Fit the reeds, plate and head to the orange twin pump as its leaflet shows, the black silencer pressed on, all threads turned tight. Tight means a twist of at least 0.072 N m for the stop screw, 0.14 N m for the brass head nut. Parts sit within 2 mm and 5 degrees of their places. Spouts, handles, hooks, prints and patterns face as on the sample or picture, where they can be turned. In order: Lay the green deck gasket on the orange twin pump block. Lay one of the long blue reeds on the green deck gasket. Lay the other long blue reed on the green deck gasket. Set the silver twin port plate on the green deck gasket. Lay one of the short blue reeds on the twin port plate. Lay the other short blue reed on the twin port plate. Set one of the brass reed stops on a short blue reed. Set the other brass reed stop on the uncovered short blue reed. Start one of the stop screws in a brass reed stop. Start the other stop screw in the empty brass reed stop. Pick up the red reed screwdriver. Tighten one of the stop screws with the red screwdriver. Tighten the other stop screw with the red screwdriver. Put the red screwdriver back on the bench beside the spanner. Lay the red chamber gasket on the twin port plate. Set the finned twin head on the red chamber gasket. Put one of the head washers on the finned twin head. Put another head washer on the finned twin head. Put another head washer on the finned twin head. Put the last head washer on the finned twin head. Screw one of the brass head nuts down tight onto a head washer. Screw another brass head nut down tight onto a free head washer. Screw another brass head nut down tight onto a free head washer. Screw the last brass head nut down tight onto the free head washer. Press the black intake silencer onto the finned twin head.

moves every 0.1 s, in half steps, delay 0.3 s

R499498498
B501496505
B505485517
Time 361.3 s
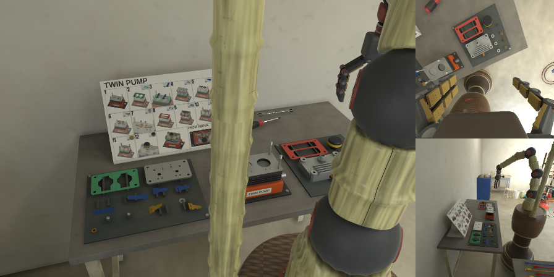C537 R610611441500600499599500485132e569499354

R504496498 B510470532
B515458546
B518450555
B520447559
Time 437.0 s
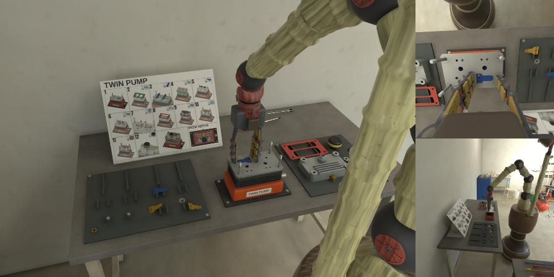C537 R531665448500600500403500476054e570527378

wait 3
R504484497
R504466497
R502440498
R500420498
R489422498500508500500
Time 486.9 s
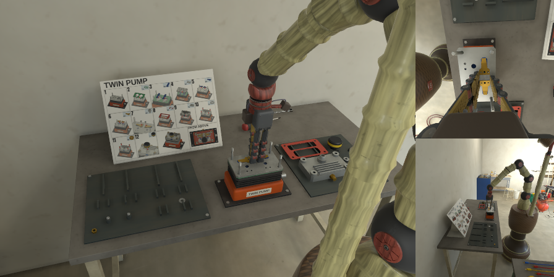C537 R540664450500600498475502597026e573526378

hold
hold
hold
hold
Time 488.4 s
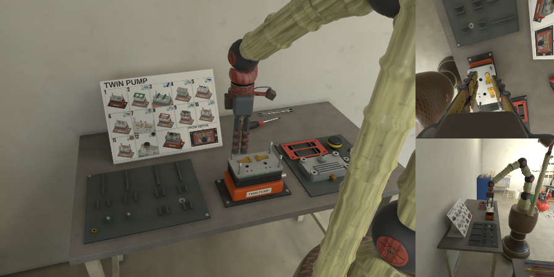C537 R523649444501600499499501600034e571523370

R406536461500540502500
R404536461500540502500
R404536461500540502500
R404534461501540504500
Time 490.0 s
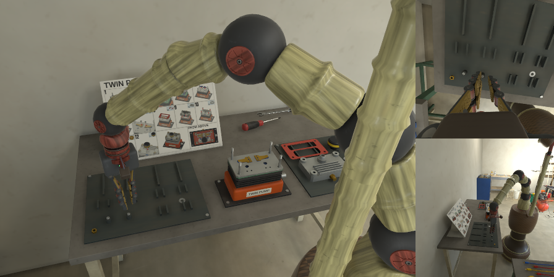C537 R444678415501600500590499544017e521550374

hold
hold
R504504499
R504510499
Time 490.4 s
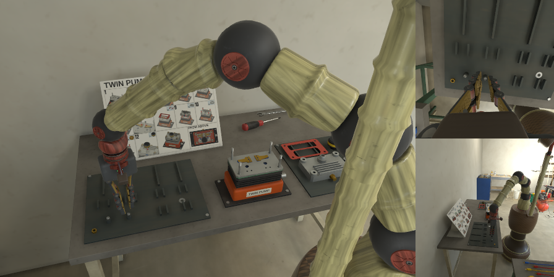C537 R442682414500600500591500541017e519552374

R504516497
R504516497500502500500
R504514497
R502510498
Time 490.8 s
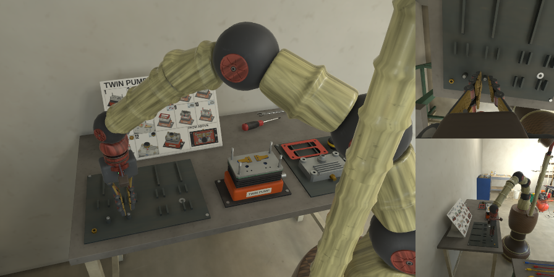C537 R442684414500600500591500542017e519553375

R502504498
hold
R504496499500500500491
hold
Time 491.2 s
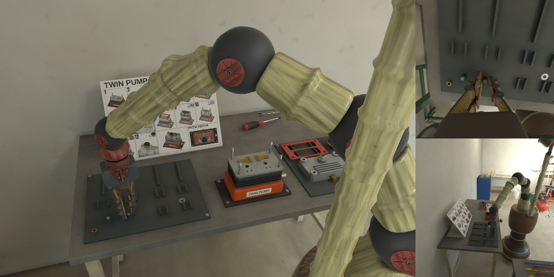C537 R442688414500600499591500541017e517555375

hold
R502496498
hold
hold
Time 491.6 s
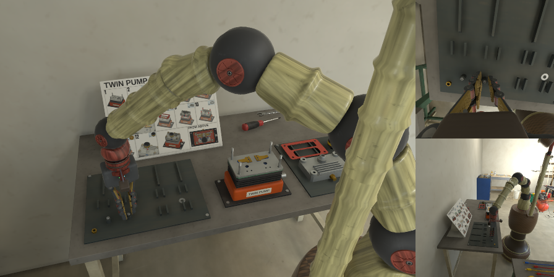C537 R442688414500600499591500541017e517555375

hold
hold
R502498498500500502497
hold
hold
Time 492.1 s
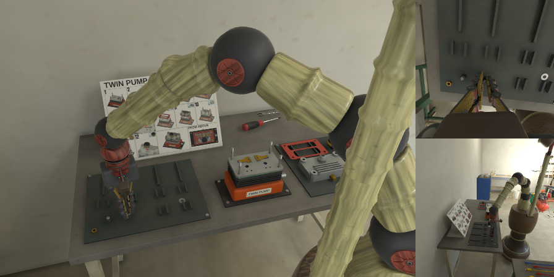C537 R442688414500600499591500541008e517555375

hold
hold
hold
hold
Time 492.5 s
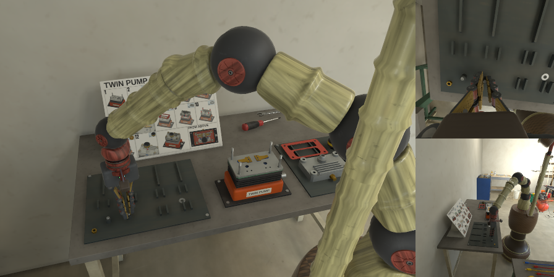C537 R442688414500600500591501541008e518555375

R502490500
R504478499
R504460499500500500500
R508448501
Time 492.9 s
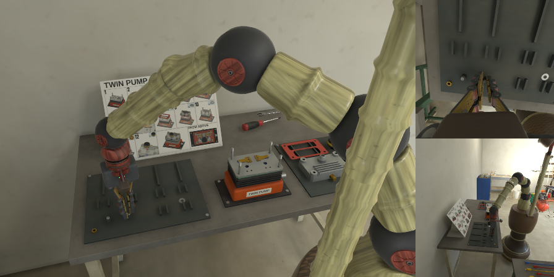C537 R442688414500600499591500541007e518555375

R535444512
R563446524500498500500
R584454531
R593462533
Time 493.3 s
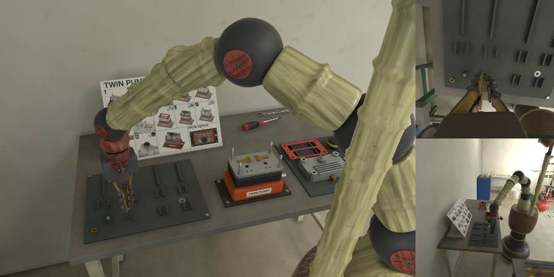C537 R443681414500600499591500541007e520551374

R593466533500498498500
R591464533
R593464535
R595464535500498498500
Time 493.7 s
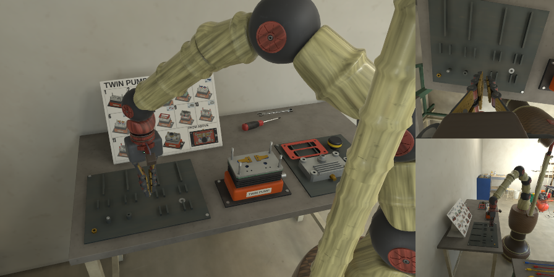C537 R461671421499600499591501542007e532541375

R595464535
R593464535
R593464535502498498500
R593464535
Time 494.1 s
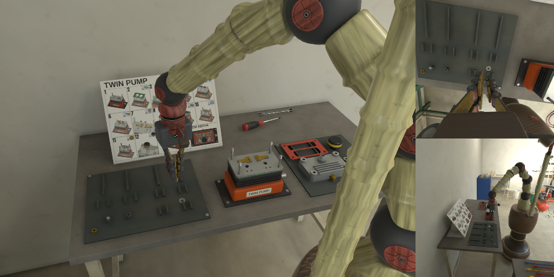C537 R481664429499600499590501543007e546533375

R593464533500498498500
R593464535
R595468537
R595472537502498498500
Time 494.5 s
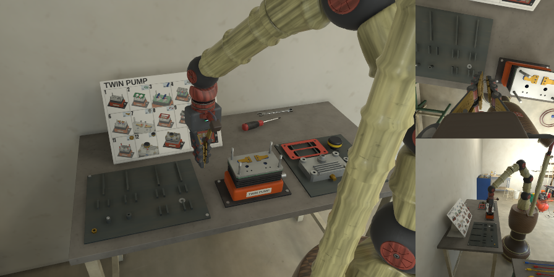C537 R499658436499600499590501544007e558528373

R597486534
R593500533500498498500
R573528526
R545546517
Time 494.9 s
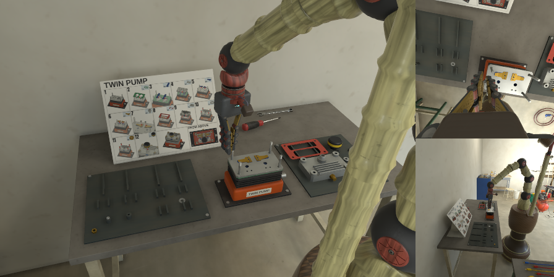C537 R519651444499600499589501545007e568524372

R521544507
R508530501
R504512497
R504502497
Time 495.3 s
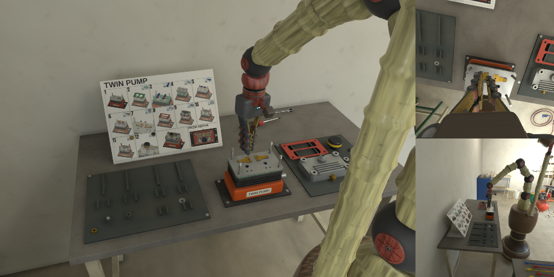C537 R534658450499600498589502546007e573525375

hold
hold
hold
R500498500
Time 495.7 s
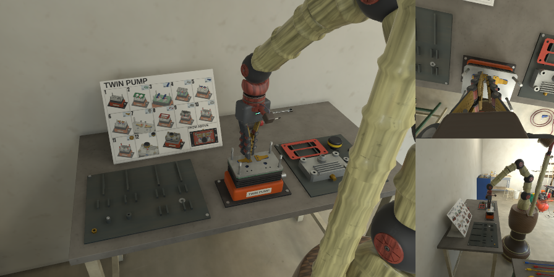C537 R535661450500600499589501546007e572526377

R500502500
R502504500
R502504500
R502504500
R502506498
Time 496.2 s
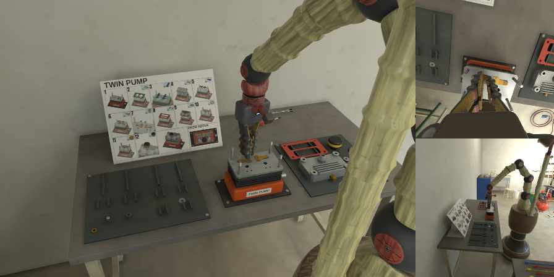C537 R535662450500600499589501546007e571526378

R502506498
R502496498
hold
hold
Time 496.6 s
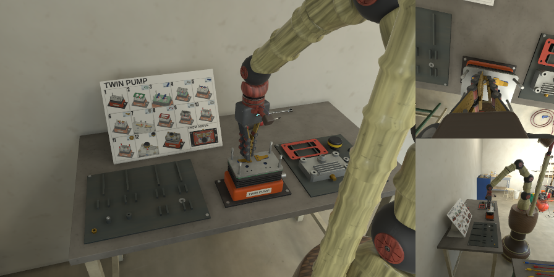C537 R535663450500600499589501546007e571527378

hold
R504496497
hold
hold
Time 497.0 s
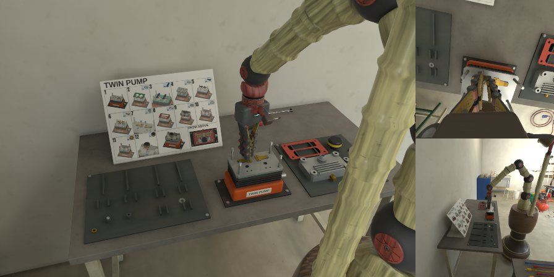C537 R534663450500600499589501546007e571527378

R502490498
R503486495
hold
hold
hold
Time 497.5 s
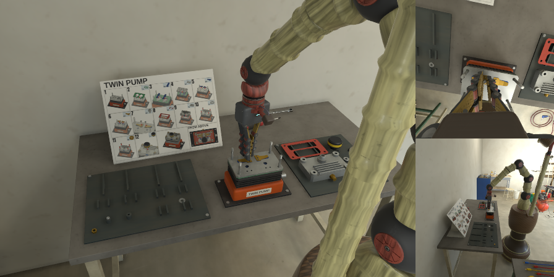C537 R535662450500600499589501546007e571527378

hold
R502498500
R500502500
R500506500
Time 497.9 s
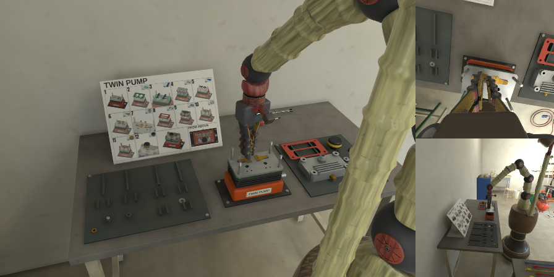C537 R535661450500600499589501546007e572526377

R502508500
R502506500
R502506498
R502506498
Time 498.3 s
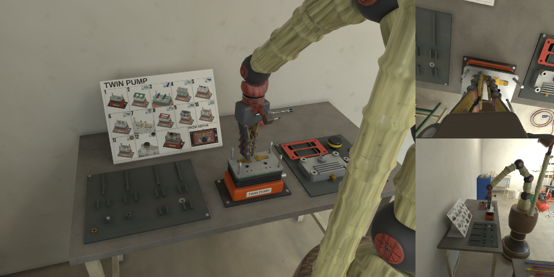C537 R534662450500600499589501546007e571527378

R502496498
hold
hold
hold
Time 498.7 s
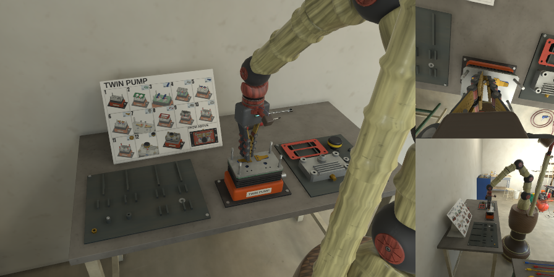C537 R534663450500600499589501546007e571527379

hold
hold
R504494497
R504490497
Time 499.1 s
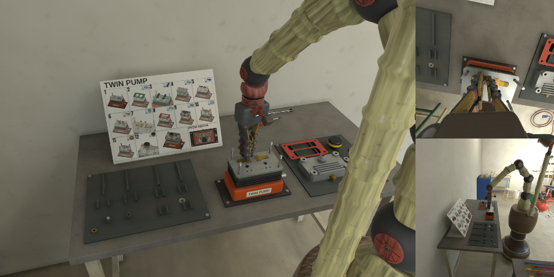C537 R534663450500600499589501546008e571527379

R504488497
R504488497
hold
hold
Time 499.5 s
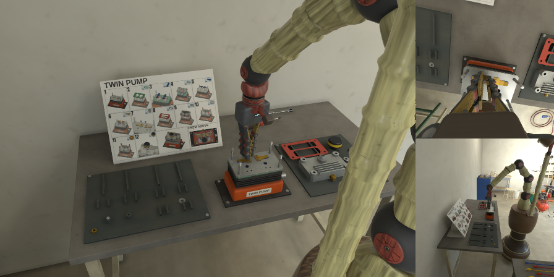C537 R534663450500600499589501546008e571527378

hold
R502498498
R502502498
R502504498
R502506500
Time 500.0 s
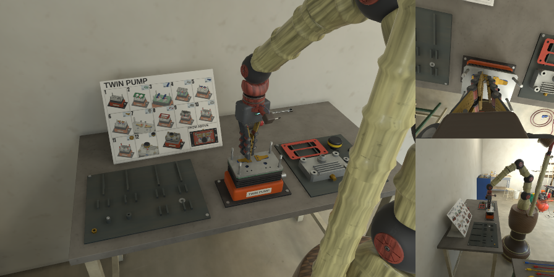C537 R535662450500600499589501546008e572526378

R502506500
R502506498
R502502498
R502496498
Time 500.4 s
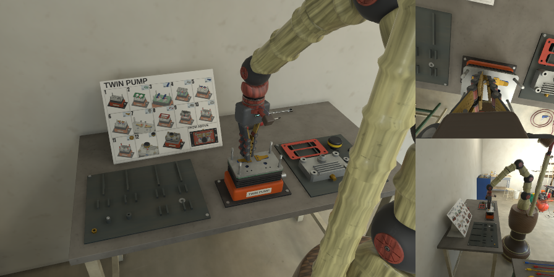C537 R535663450500600499589501546008e571527378

hold
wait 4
R504498499500540502500
R506498501500580500500
R506498499500598500500
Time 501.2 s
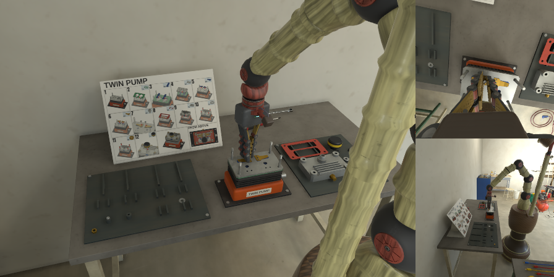C537 R535664450500600499589501546007e571527379

R508498499500602500500
R508498497500604500500
R508498497500596500506
R506498497500562500500
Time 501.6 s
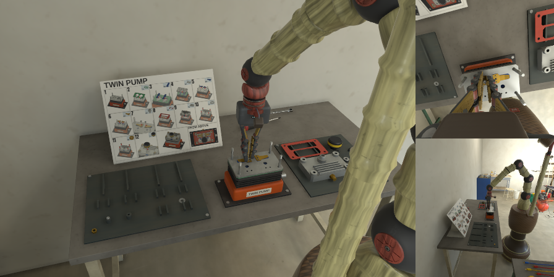C537 R535664450500600499600500500007e571527379

R502498498500520500500
R500498500500464500500
R498498500502416500500
R496498501502396500500
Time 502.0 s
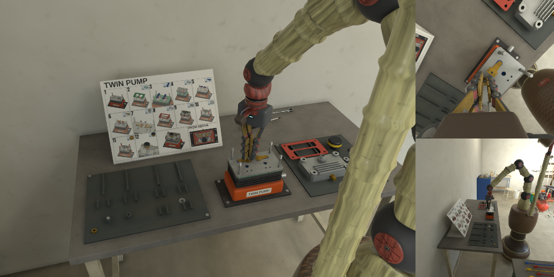C537 R536664450499600499579500439007e572527378

R496496499500394500494
R496496499500396502500
R497496496500404502500
R499496496500438500500
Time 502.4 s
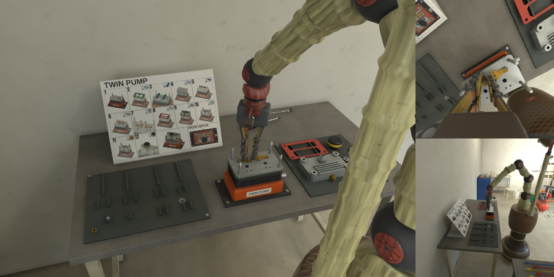C537 R535664450500600499599500483014e571527379

R502496498500482500500
R504496499500538500500
R506496501500584500500
R508496501500602500497
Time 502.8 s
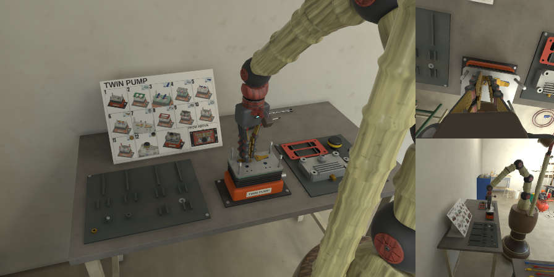C537 R534664450500600499588501547012e571527379

R508496499500604500500
R508496497500604500500
R508496497500596500506
R506496497500562500500
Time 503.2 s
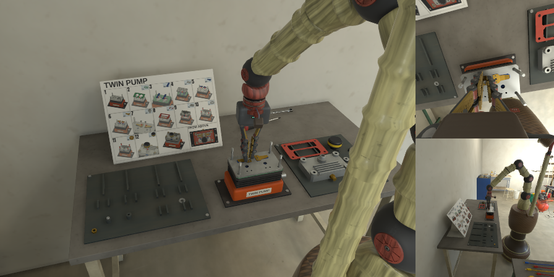C537 R535664450499600499600501500008e571527379

R504496497500528500500
hold
hold
hold
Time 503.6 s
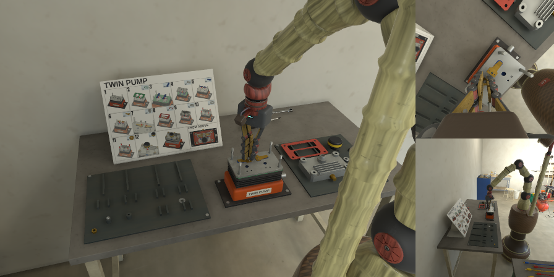C537 R536664450499600499579500439008e572527378

hold
hold
R502486500
R502470498
R495446495500496500500
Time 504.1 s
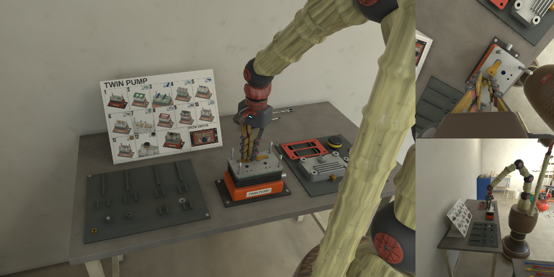C537 R536664450499600499577500436014e572527378

R482430491500492500503
R452440482500484500500
R426462472500476500500
R409488466500472500500
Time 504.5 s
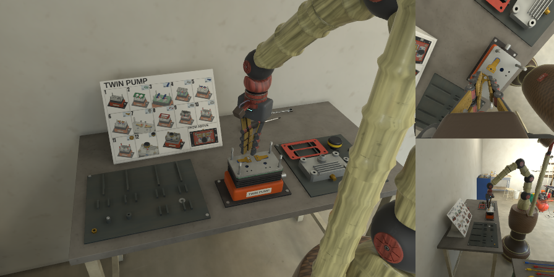C537 R535656450499600499578500438014e573525375

R407504463500472500500
R409516463498472500500
R409522465498472502500
R409526465500474502500
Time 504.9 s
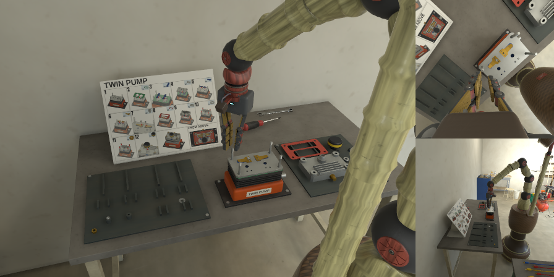C537 R518650444500600500588500453017e569523371

R409526465500474502500
R411528462500474502500
R411528462498472502500
R411526464498472502500
